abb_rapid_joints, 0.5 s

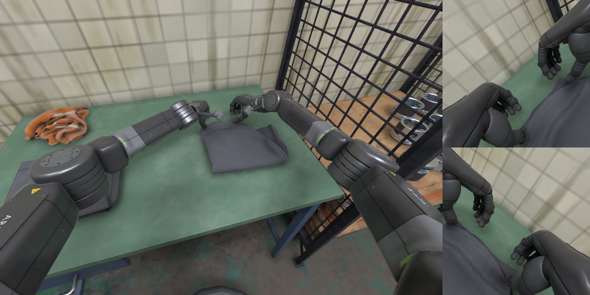R joints 70 25 -62 47 83 -33 -18, 740 -176 858, 26 23 -94, 86 39 33, 22, tips 16 28 124, 21 67 125, 4 64 125, -12 60 122, -28 62 109. L joints 79 3 -87 47 39 -33 54, 725 -46 858, 29 -18 -94, -92 23 -33, 31, tips 15 -24 124, 21 -70 126, 4 -70 125, -12 -70 121, -27 -71 110. Torso joints 264. Base. Head -9 43. Camera 109 -14 1353, 68 -11 -73, -15 -99 1
T_ROB_R: MoveAbsJ [70.0,25.2,-61.6,47.3,82.5,-33.4,-17.6], vmax, fine, tool0;
T_ROB_R: g_MoveTo 22.1;
T_ROB_R: Set_thumb [15.7,28.2,123.7];
T_ROB_R: Set_index [20.9,66.6,124.9];
T_ROB_R: Set_middle [3.8,64.0,124.8];
T_ROB_R: Set_ring [-12.4,60.2,121.5];
T_ROB_R: Set_little [-28.0,62.1,109.1];
T_ROB_L: MoveAbsJ [78.6,3.3,-86.9,46.7,38.9,-33.2,54.3], vmax, fine, tool0;
T_ROB_L: g_MoveTo 30.6;
T_ROB_L: Set_thumb [14.9,-24.1,124.4];
T_ROB_L: Set_index [21.1,-69.7,125.6];
T_ROB_L: Set_middle [4.2,-69.8,125.3];
T_ROB_L: Set_ring [-12.1,-69.6,121.5];
T_ROB_L: Set_little [-27.2,-71.2,109.6];
Set_torso [263.6];
Set_base [0.0,0.0,0.0];
Set_head [-8.5,42.9];

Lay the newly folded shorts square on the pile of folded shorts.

T_ROB_R: MoveAbsJ [68.9,23.2,-58.5,43.6,85.8,-29.8,-24.4], vmax, fine, tool0;
T_ROB_R: g_MoveTo 29.9;
T_ROB_R: Set_thumb [14.7,24.2,124.8];
T_ROB_R: Set_index [21.0,69.6,125.9];
T_ROB_R: Set_middle [3.8,69.0,125.8];
T_ROB_R: Set_ring [-12.4,70.2,121.5];
T_ROB_R: Set_little [-28.0,72.1,109.1];
T_ROB_L: MoveAbsJ [77.2,2.5,-85.9,43.8,31.9,-28.2,58.0], vmax, fine, tool0;
T_ROB_L: g_MoveTo 30.1;
T_ROB_L: Set_thumb [14.3,-24.1,124.4];
T_ROB_L: Set_index [21.0,-69.7,125.3];
T_ROB_L: Set_middle [4.2,-69.9,125.4];
T_ROB_L: Set_ring [-12.1,-69.3,121.6];
T_ROB_L: Set_little [-27.2,-71.4,109.6];
Set_base [-0.1,-0.1,0.0];
Set_head [-8.4,42.9];
